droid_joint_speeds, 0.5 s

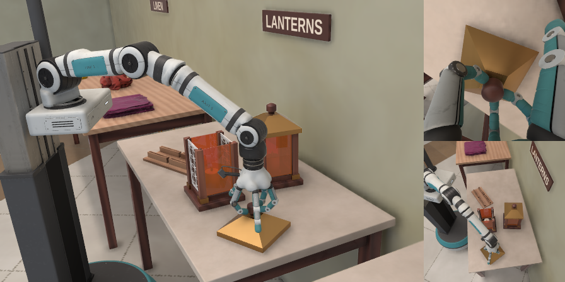R joints 25 75 50 0 56 -44, 702 -299 69, 0 1 -100, 95 32 0, 29, tips 0 -29 135, 111 -36 130, 12 15 131, -11 15 130, -111 -36 131. Torso joints 756. Base. Camera 663 -1412 730, -6 93 -36, 100 4 -7

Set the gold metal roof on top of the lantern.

[0.00, 0.00, 0.00, -0.01, 0.00, 0.01, 0.92, 0.000, 0.017, -0.015, -0.017, 0.005, 0.012, -0.010, -0.013, -0.014, 0.010, -0.013, -0.011, 0.019, 0.006, 0.012, 0.000, 0.000, 0.000, 0.000]
